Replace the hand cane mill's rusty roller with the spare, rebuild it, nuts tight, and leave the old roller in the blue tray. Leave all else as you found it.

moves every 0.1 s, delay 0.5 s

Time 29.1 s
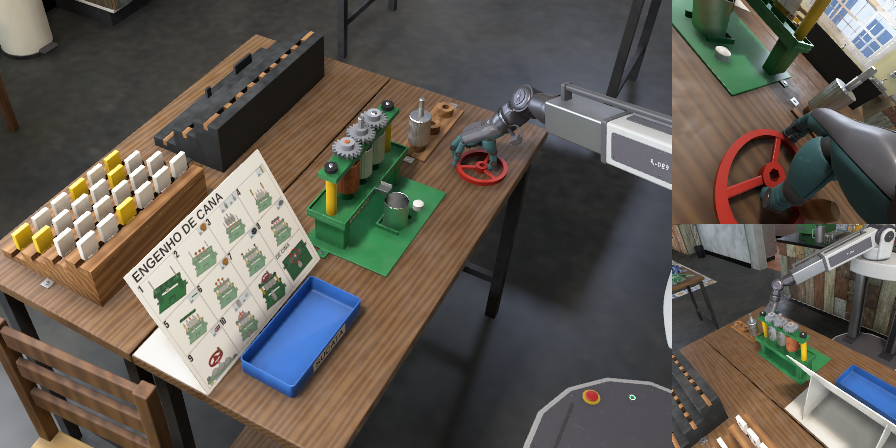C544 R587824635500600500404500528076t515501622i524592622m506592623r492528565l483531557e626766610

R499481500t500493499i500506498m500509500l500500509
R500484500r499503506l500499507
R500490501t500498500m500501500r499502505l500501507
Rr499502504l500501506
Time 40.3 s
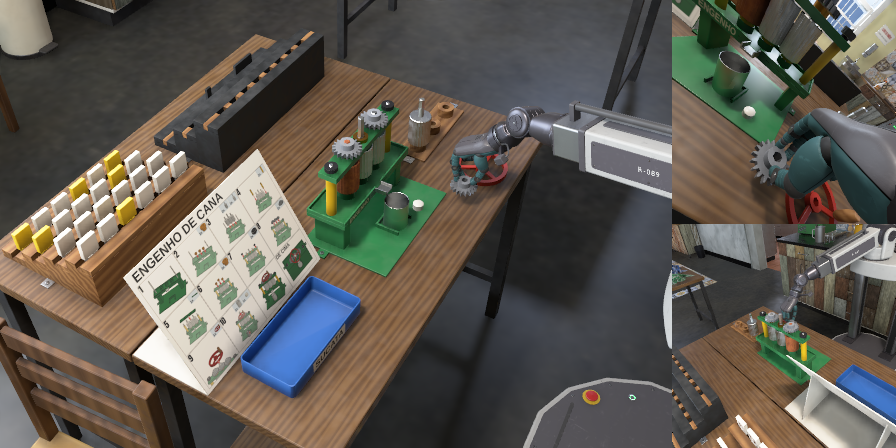C544 R579813604499600500414499552020t516529621i524566623m506561622r492529564l483531557e620755575

R500506500
hold
hold
R499501500
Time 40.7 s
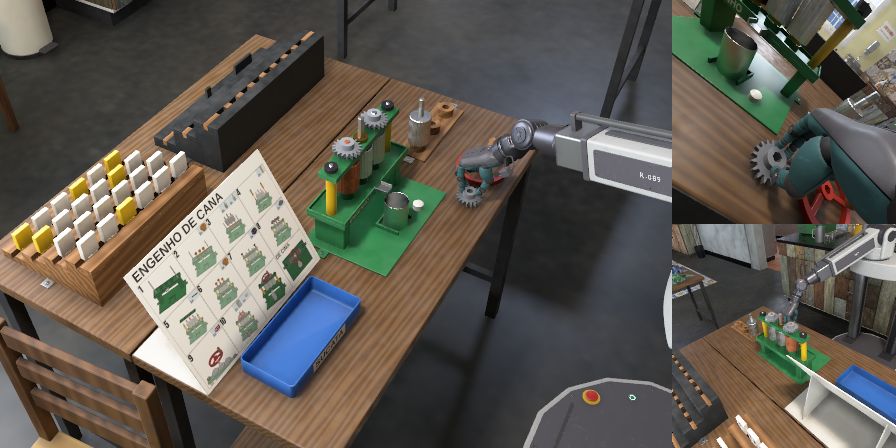C544 R582821605500600500414500552020t514529621i524566623m506561622r492529564l483531557e622761575

Rt503518494i498487497m500495498
Rt501506498i499496499m500498499r500500499l500500501
Rt500499500i500501500m500501500r500499500l501500500
Rr499500500l501500500
Rt500499500i500501500m500501500r500500499l501500500
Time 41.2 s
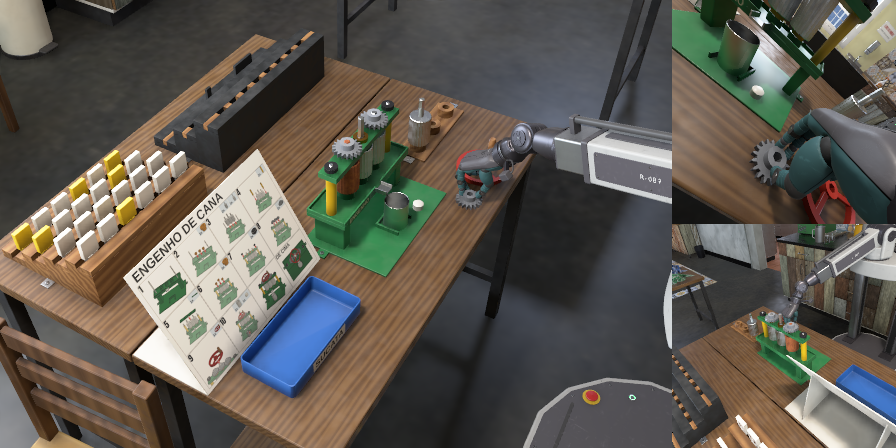C544 R582821605500600500414500552020t514529621i524566623m507561622r492529564l483531557e622763575

Rm500501500r500501500
R499498501t500497500i500503500m500503500
R499488501t500493500i500506500m500509500r500500503l500499503
R497477500t501491500i499508500m500513500r500500503l499500508
R489466497m500511500r499502509l499500507
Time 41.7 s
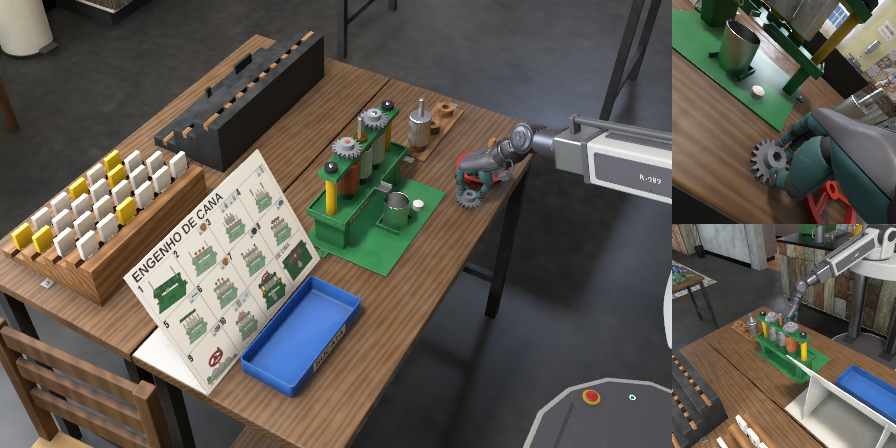C544 R582822605500600500414500552023t514527621i524568623m507562622r492528565l483531556e622763575

R480459494t501497500l499502510
R473456493r499502506
R468456492
R467457492r500501502
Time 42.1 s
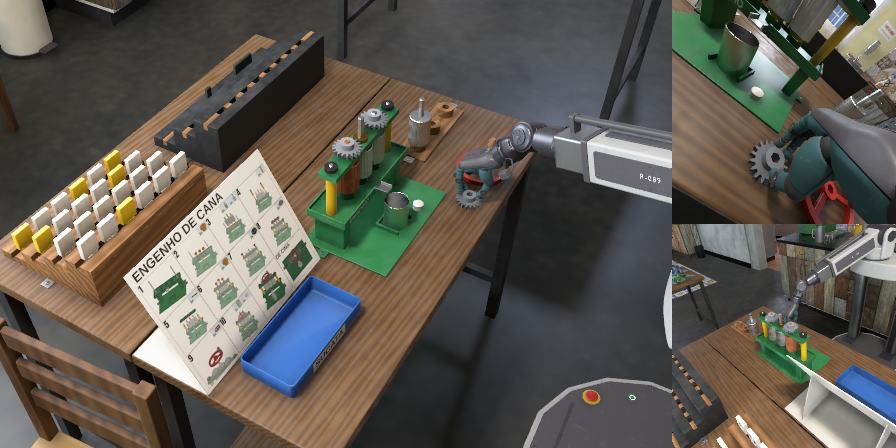C544 R581816605500600500414500552036t514521621i524574623m507571623r492528568l483530559e622758575

R468457492r500500502l500501502
R468457492
R467457492
R467457492l501500501
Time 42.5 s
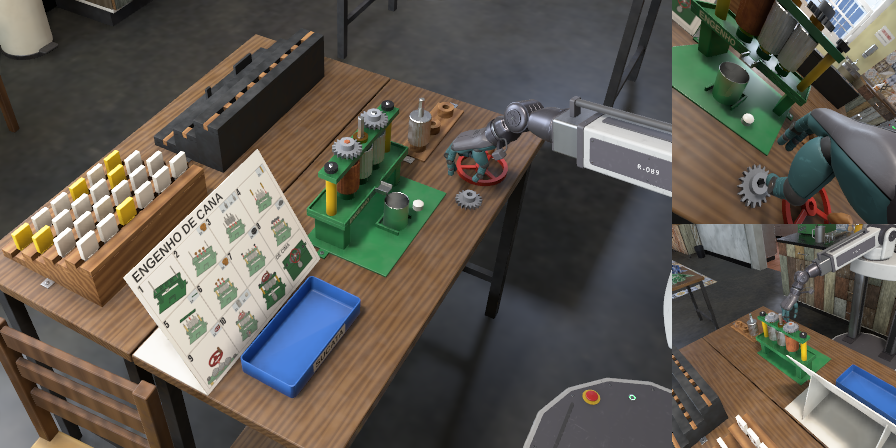C544 R570797601500600500414500552044t515518621i523577623m507577623r491531576l482532568e613743572

R468457492
R468457492
R467458492
R463461491
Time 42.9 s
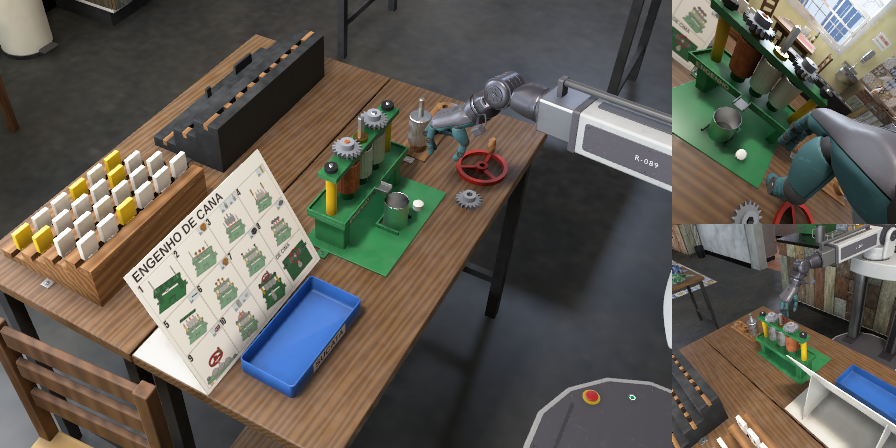C544 R556778597500600500414500552044t515518621i523577623m507577623r491531578l482532570e600727570

R461467490
R459479489
R461490490
R469498492
